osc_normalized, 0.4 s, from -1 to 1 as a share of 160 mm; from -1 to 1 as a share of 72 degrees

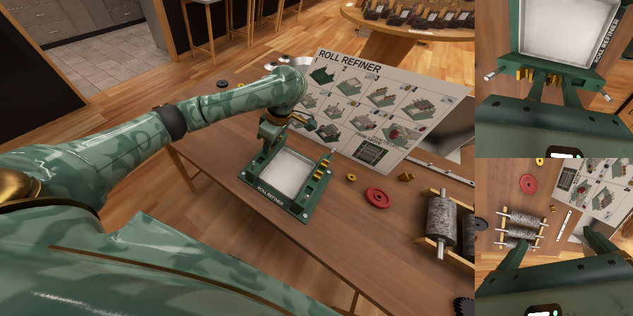R 530 -380 1131, 31 -6 -95, 89 36 27, 110. L 495 63 914, 0 0 -100, -96 27 0, 34. Base. Camera 150 29 1318, 53 23 -82, 40 -92 0

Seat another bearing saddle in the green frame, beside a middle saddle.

[0.079, -0.032, -0.221, 0.012, 0.028, -0.494, -1.00, -0.018, 0.152, 0.202, 0.000, -0.014, 0.000, 0.39, 0.000, 0.000, 0.000]
